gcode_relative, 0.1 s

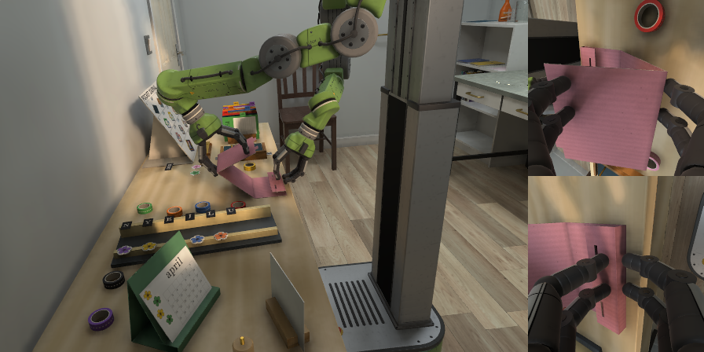R 282 -25 22, 53 1 -84, -84 -1 -53, 12, tips 19 -14 146, 18 14 146, -18 15 147, -18 -14 146. L 437 40 118, -52 -1 -86, 86 2 -52, 94, tips 18 55 147, 18 -55 146, -18 -55 146, -18 55 147. Base. Camera 386 1067 503, -4 -92 -40, -100 7 -7

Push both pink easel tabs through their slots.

T1 G91 G1 X0.3 Y0.0 Z-0.1 A0.0 B0.0 C0.0 S12.9
T2 G91 G1 X4.5 Y-0.2 Z5.0 A-0.1 B1.2 C0.1 S93.9
